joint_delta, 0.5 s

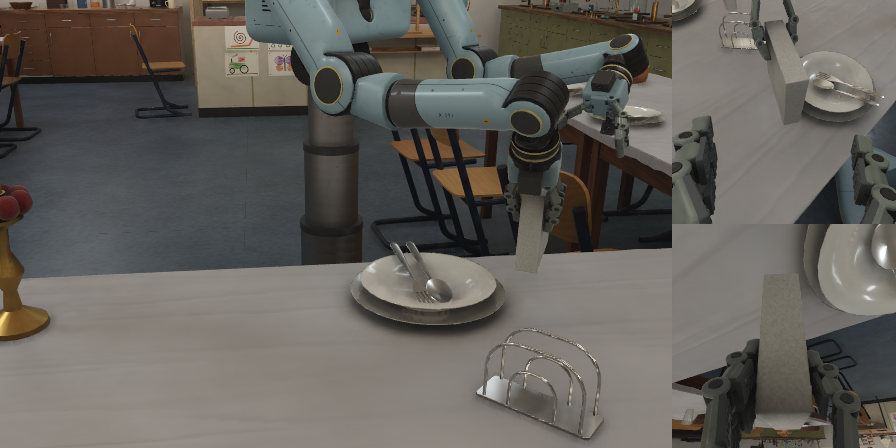R joints 37 4 60 35 -106 78, 532 -162 162, -16 52 -84, -96 -28 1, 34. L joints 27 -1 77 56 -98 -78, 519 45 234, -1 -83 -56, -100 0 0, 104. Torso joints 564. Camera 922 -1138 518, -59 73 -34, 78 62 0

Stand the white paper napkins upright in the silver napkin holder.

R404417636444570686498 L500500500500500500500
